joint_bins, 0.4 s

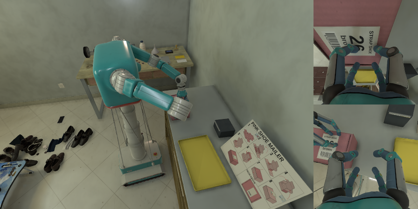R joints 65 60 -110 133 4 -67 -112, 375 -222 1000, 63 14 -77, -45 -74 -50, 50, tips 0 -32 123, 32 0 123, 0 32 123, -32 0 123. L joints 62 3 -72 54 70 -63 -81, 458 -69 933, -1 -27 -96, 76 62 -18, 50, tips 0 33 124, 31 0 123, 0 -31 123, -31 0 123. Torso joints 644. Base. Camera 53 -998 1842, 14 73 -67, 97 -25 -6

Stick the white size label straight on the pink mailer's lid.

128 128 128 128 128 128 128 102 128 128 128 128 128 128 128 128 128 128 128 128 129 141 126 162 125 120 150 102 128 123 127 128 128 128 128 128 128 128 128 128 128 128 128 128
